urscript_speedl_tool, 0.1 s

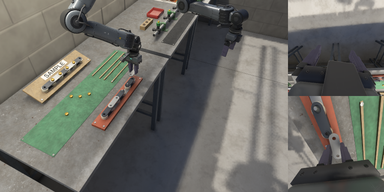R -51 810 1028, 0 100 0, -85 0 52, 29. L 522 685 1080, 0 100 0, -65 0 -76, 94. Base. Camera 1726, 1 71 71, 100 -2 0

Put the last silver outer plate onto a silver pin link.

speedl(in_tool([0.211, -0.048, -0.034, 0.03, -0.02, -0.14]), a=5) # right
rq_move(254) # right
speedl(in_tool([0.000, 0.000, 0.000, 0.00, 0.00, 0.00]), a=5) # left
rq_move(0) # left
set_base([0.000, 0.000, 0.00])
